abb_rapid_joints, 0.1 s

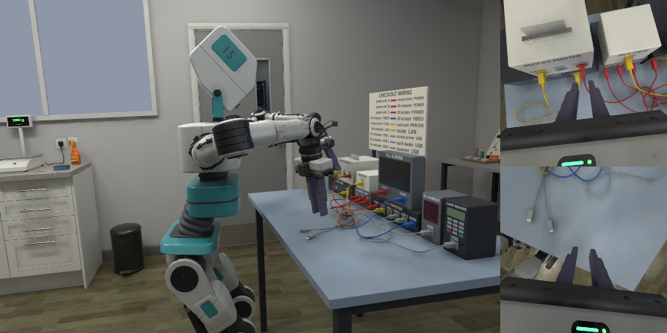R joints 126 71 -117 124 -81 82 23, 393 -293 139, 14 7 -99, 46 -89 1, 26. L joints 115 52 -112 95 85 -70 -128, 597 311 167, 44 6 -90, 14 -99 1, 22. Torso joints 323. Base. Camera 191 -1325 444, -1 99 -15, 100 0 -5
T_ROB_R: MoveAbsJ [125.7,71.1,-116.6,124.0,-80.5,82.1,22.9], vmax, fine, tool0;
T_ROB_R: g_MoveTo 25.9;
T_ROB_L: MoveAbsJ [114.9,51.9,-111.6,94.9,84.6,-69.8,-128.1], vmax, fine, tool0;
T_ROB_L: g_MoveTo 22.0;
Set_torso [323.3];
Set_base [0.0,0.0,0.0];

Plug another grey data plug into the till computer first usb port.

T_ROB_R: MoveAbsJ [123.0,70.2,-115.0,123.9,-79.9,78.4,10.3], vmax, fine, tool0;
T_ROB_L: MoveAbsJ [117.9,57.0,-109.3,101.0,90.2,-76.5,-133.1], vmax, fine, tool0;
Set_base [0.3,0.0,0.0];
